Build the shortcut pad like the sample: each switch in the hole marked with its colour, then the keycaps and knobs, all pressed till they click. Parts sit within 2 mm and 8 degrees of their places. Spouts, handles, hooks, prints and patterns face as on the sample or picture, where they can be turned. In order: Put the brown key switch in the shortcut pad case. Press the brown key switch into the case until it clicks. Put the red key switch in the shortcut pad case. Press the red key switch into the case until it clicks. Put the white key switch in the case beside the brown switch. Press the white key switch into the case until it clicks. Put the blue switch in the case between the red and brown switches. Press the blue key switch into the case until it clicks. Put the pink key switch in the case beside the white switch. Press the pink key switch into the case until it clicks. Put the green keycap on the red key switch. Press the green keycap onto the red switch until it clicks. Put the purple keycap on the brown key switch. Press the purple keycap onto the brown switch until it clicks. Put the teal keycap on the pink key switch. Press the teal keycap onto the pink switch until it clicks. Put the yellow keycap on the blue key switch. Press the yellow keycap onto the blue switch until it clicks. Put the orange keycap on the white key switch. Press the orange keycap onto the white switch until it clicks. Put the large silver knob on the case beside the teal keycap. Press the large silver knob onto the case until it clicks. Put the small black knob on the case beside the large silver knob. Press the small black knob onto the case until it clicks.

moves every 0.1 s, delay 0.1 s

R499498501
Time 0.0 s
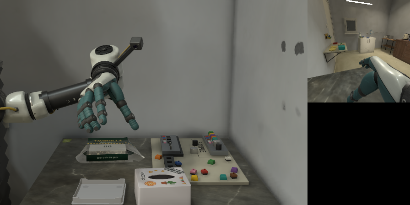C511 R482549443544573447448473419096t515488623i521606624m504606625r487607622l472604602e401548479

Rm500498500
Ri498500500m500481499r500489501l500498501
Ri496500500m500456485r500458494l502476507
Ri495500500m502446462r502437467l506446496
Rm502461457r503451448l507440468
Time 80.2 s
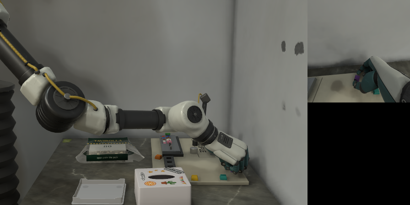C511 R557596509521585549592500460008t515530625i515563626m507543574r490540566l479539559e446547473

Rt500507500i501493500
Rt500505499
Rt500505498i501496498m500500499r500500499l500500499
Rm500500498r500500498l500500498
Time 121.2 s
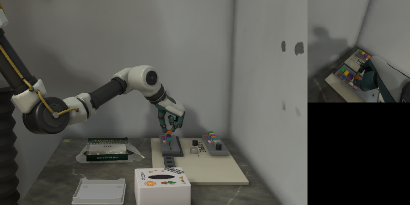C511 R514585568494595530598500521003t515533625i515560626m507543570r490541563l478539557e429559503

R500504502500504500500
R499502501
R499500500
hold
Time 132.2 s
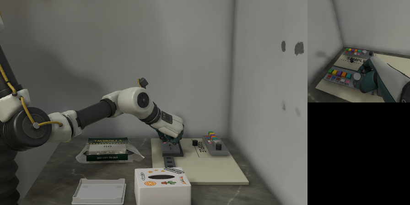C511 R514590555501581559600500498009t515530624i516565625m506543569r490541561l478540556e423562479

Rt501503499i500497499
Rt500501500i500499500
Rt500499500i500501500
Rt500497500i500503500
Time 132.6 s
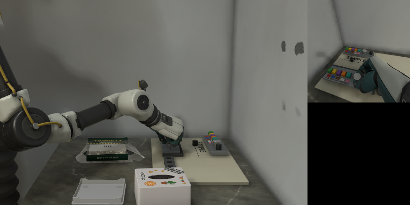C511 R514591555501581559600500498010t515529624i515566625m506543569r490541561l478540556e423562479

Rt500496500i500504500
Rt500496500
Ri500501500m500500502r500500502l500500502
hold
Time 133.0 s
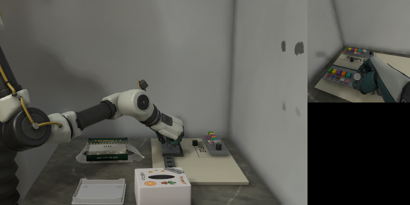C511 R514591555501581559600500498017t515525624i516570625m506543569r490541562l478540556e423562479

Rt500499500m500499503r500500502
Rm500500502r500500502l500500501
Rm500500502r500500502l500500501
Ri499500500m500501502r500500502
hold
Rr500499501l501499501
R499495501497500500500
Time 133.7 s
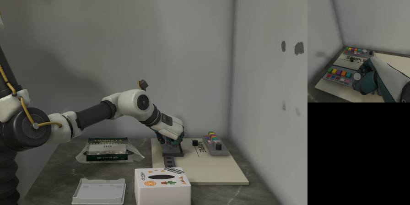C511 R514591555501581559600500498017t515524624i515570625m506543573r490541566l478540558e423562479

R500489501494500500500
R503485502490500500500
R508486503488500500500
R512489504487500500500
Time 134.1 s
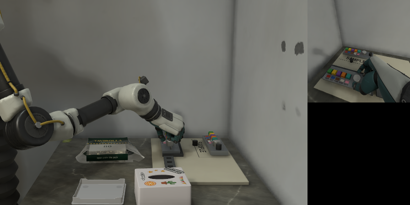C511 R515588555501586551600500498017t515524624i515570625m506543574r490540566l479539559e426561485

R513495504488500500500
R510500503491500500500
R504505500
R500508499
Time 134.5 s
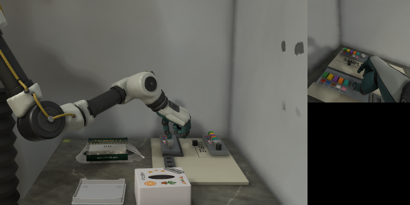C511 R520587555501593538600500498017t515524624i515570625m506543574r490540566l479539559e430560493

R498511498
R497515498
R497518498
Rt496500500
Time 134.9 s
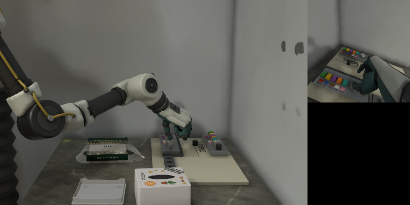C511 R520588555501592538600499499017t518524624i515570625m506543574r490540566l479539559e430560492

R499512501499500501500
R499507503t493499501
R500503503t492499501
R499501502t493499501
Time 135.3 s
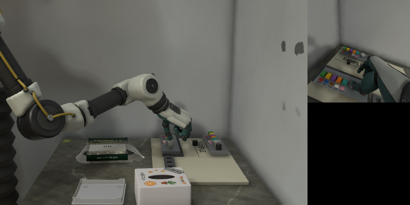C511 R520588555500592538600500499017t517524624i515570625m506543574r490540566l479539559e430559492

Rt494499500
Rt494500500
hold
hold
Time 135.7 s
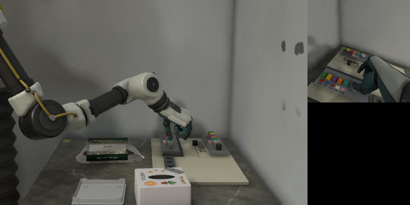C511 R520588555500593538600500499018t515524625i515570625m506543574r490540566l479539559e430560492

R498498499t499504499i500497500
R498494500t500506498i501495499m500500498r500501498l500500498
R499493501501501499500t501506499m500500497r500500497
R500494502502503499500m500500497r500500497l500500497
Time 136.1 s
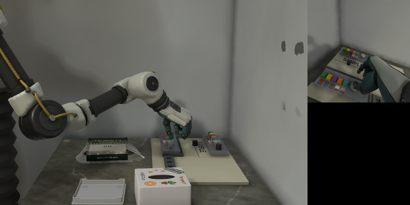C511 R521586555501592538600500498011t514529623i516566625m506543572r490540564l479539558e430560492

R503496504503507500500t500497501i499503501m500500503r500500502l500500502
R506497507504510500500t501500500i500499500m500500502r500500501l500500502
R509498510506513499500t500497501i499501501m500500502r500500502
R512499512507515498500m500501501l500500501
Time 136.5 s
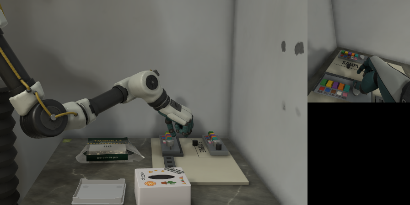C511 R523586558506590543599500485011t515528624i515566625m506543573r490540565l478539559e430559497

R514499514507516498500
R515499515507516498500m500500501
R513501514507516497500
R511502512506515497500
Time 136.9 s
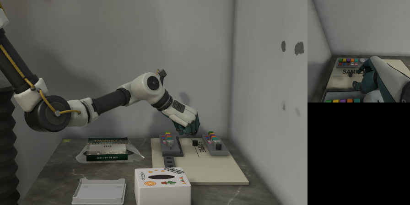C511 R530586564520585549593500463014t515526625i515567626m506543574r490540566l478539560e430557506

R508503509505512497500
R506504507504510498500
R502506504503507498500
R500505502
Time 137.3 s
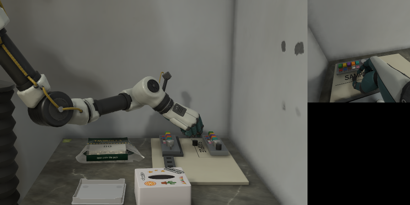C511 R534589567529581550586500450014t515526625i515567626m506543574r490540566l478539560e430556512

R499503500
R499500500
hold
hold
R501502502
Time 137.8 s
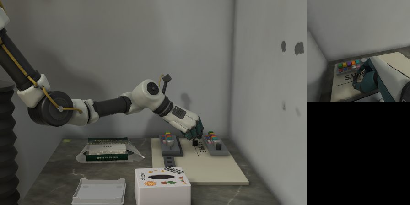C511 R534590568530581551586500449014t515526625i515567626m506543574r490540566l478539560e430556512

R503505504500501500500
R503508504
R502509503
R501507502
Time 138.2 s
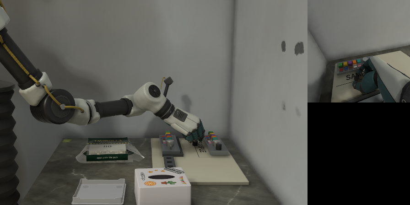C511 R536594569530581550586500448014t515526625i515567626m506543574r490540566l478539560e431554514

R499505501
hold
hold
R499498499
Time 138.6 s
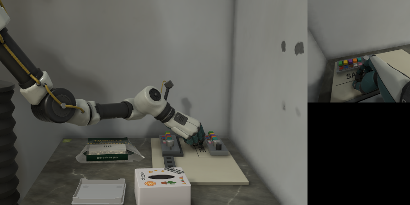C511 R536595569530581550586500448014t515526625i515567626m506543574r490540566l478539560e431554515

Rt500507500i500493500
R499499499
R499499500t500507500i501493500
Rt500506499i501493499
Ri501494498m500500499l501500499
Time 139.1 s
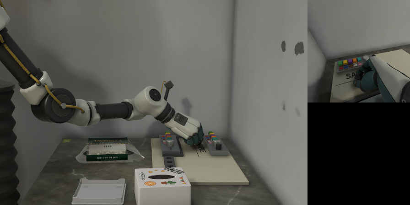C511 R536596569530581550586500448005t515532625i515561626m506543574r490540566l478539560e431554515

Rt501505498i501494498m500500497r500501498l501500498
Rr500500497l501500497
Rm500500497
Rm500500497r500500497l500501498
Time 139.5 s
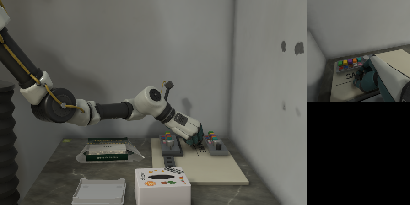C511 R536596569530581550586500448005t515532625i516560626m507543571r491540563l479539557e431554515

hold
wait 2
R499495500
R499491500
R497483497500498500500
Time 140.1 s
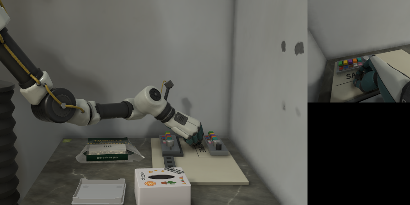C511 R536594569530581550586500448005t515532625i516560626m507544569r490540561l479540556e431554515

R494475494500495500500
R489472486500491500500
R482477478501486500500
R476484470500483500500
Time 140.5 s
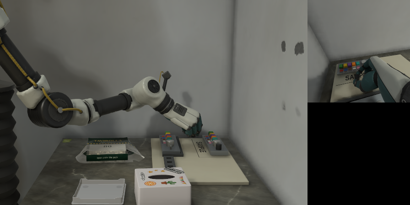C511 R532585564524581554591500459005t515532625i516560626m507544569r490540561l479540556e429558505

R473491467500482500500
R473495468500481500500
R475499471500482500500
R478502476500484500500
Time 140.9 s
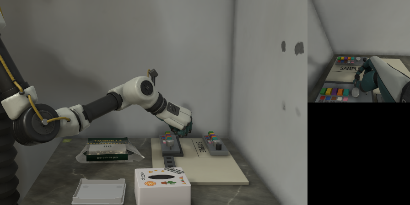C511 R520584551510581558599500484005t515532624i516560626m507544569r490540561l479540556e427561480

R483505481500487500500
R489506488500491500500
R494507494501495500500
R497506498
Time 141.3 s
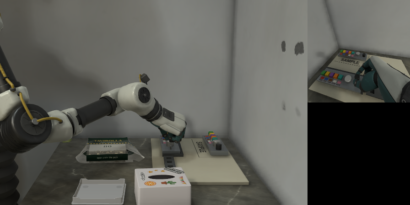C511 R515586545502581559600500498005t515532624i516560626m507543569r490540561l479540556e426558467

R499503499500499500500
hold
hold
hold
R499502501
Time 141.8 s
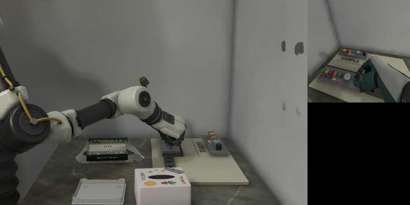C511 R515588545501581559600500499005t515532624i516560626m507544569r490540561l479540556e426558467

R499505501
R499507501
R499507501
hold
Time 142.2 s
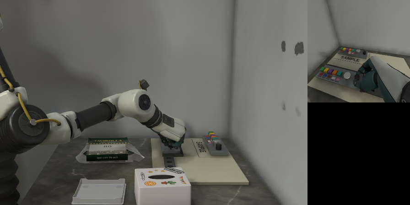C511 R515591545501581559600500499005t515532625i516560626m507544569r490540561l479540556e425559468

Rt500504499i500496499m500500499r500501499
Rt500501500i500499500m500500499r500501500
R499499500t500499500i500501500m500500501r500499500
Rt500497500i500503500m500500501r500499500
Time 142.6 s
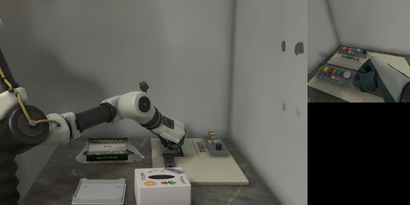C511 R515591545501581559600500499006t515531625i515561626m507544569r491541561l479540556e425559468

Rt500495500i499505500
Rt500495500i499506500m500500502r500500502l500500502
Rt500498500i500503500r500500503
Rm500500502r499501503
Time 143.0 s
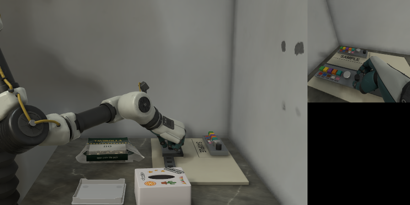C511 R515591545501581559600500499014t515526625i515567626m507544571r491540563l479540557e425559468

Rt500501500m500500502r500500502l500500502
Rm499500502r500500502
Rm499500502l500499501
hold
Rm500500501l500499501
hold
R500495501498500500500
R500489501494500500500
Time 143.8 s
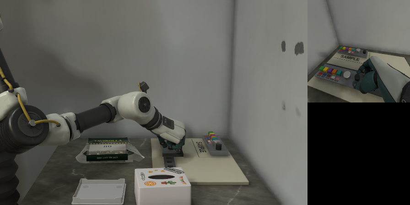C511 R515591545501581559600500499013t515527625i515567626m506543574r490540566l478539560e425559469

R502484502490500500500
R506485504487500500500
R509490504487500500500
R510495504488500500500
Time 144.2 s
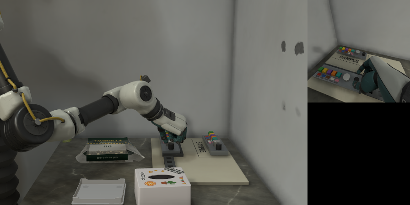C511 R517587546501589547600500499013t515527625i515567626m506543574r490540566l478539560e429559476

R508500503492500500500
R503505501496500500500
R500508499
R498511498
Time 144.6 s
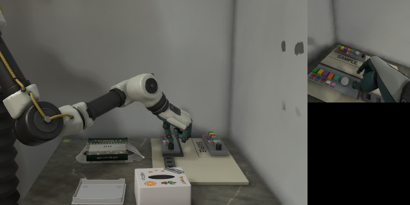C511 R520587546501593538600500499013t516527625i515567626m506543574r490540566l478539560e430559481

R497515498
R497518498
Rt496500500
R500512501t494500500
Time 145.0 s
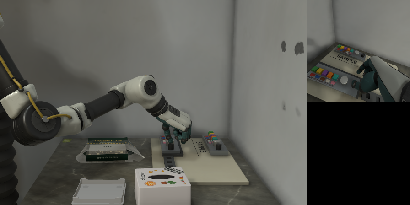C511 R519588545501592539600499499012t520528624i515567626m506543574r490540566l478539560e430559481

R500507502t493499500
R501503502t492499500
R500501502t492500500
Rt493500500
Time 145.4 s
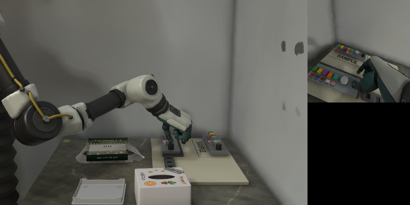C511 R520588546500592538600501499013t517526624i515567626m506543574r490540566l478539560e430559481

hold
Rt494501500
Rt495502500
R498502499
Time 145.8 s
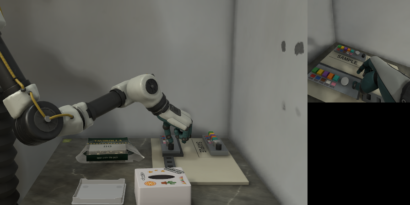C511 R520588546500593538600500499013t515526625i515567626m506543574r490540566l478539560e430559482

R498498499
R499493499t495497499i500504499
R499491499501500500500t496481499i499516499
R499490500502500500500t502481500i499517500
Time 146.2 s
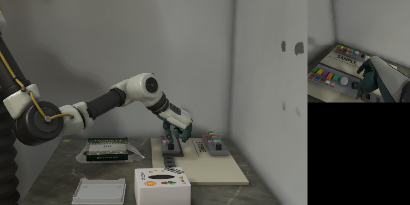C511 R520586546500592538600500499021t510522624i515572625m506543574r490540566l478539560e431559481

R499488498503500500500t505487500
R501485496505500499500i500504500
R503482491507500499500t502499500
R505481486509500500500t501500500
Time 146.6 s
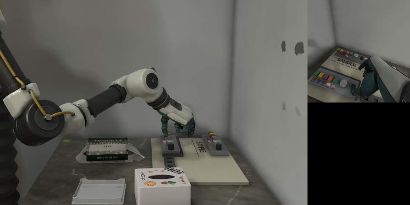C511 R521581544501590544600500498040t515509624i515584626m506543574r490540566l478539560e433557475

R507482482509500500500
R508486481508500500500
R507490484506500500500
R505493487504500500500
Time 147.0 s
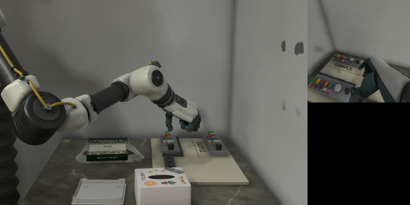C511 R524575537501584554600500498040t515509624i515584625m506543574r490540566l478539560e437549460

R503495491503500500500
R501497495
R501497498
hold
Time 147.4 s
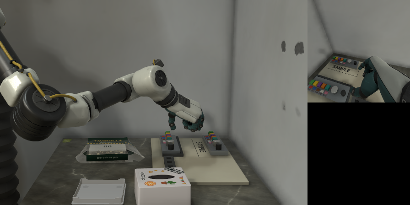C511 R525574535501583556600500499040t515509624i515584625m506543574r490540566l478539560e438546456

hold
hold
hold
hold
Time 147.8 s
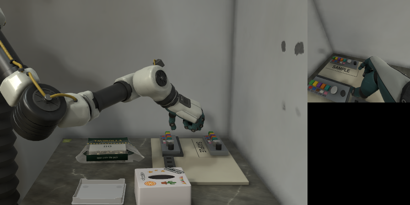C511 R525574535501583556600500498040t515509624i515584625m506543574r490540566l478539560e438546456

hold
hold
hold
hold
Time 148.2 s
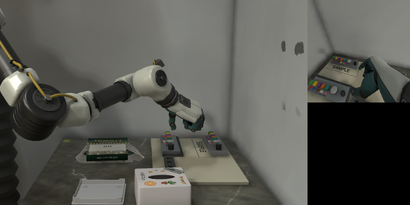C511 R525574535501583556600500498040t515509624i515584625m506543574r490540566l478539560e438546456

done
